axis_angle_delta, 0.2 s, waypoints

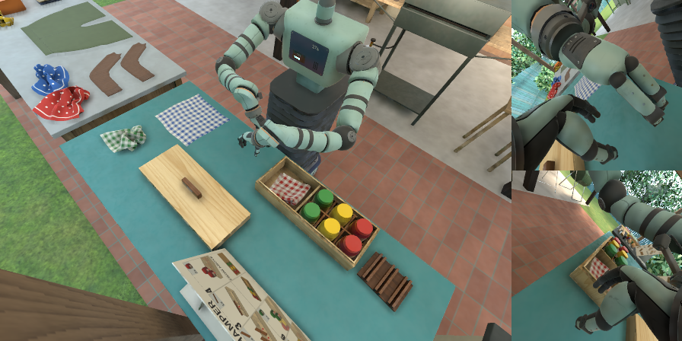R 470 92 907, 1 0 -100, 3 100 0, 52, tips 13 7 105, 18 72 106, 3 72 106. L 547 90 906, 0 0 -100, 2 100 0, 52, tips 12 -7 105, 18 -72 105, 3 -72 105. Base. Camera 1002 470 1646, -45 -33 -83, -67 73 7

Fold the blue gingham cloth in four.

right position: 0.0 0.0 0.0; gripper: 5.3; thumb: 0.0 0.0 0.0; index: 0.0 0.0 0.0; middle: 0.0 0.0 0.0
left position: 0.0 0.0 0.0; gripper: 5.3; thumb: 0.0 0.0 0.0; index: 0.0 -0.1 0.0; middle: 0.0 0.0 0.0
base: -0.1 -6.2 0.0
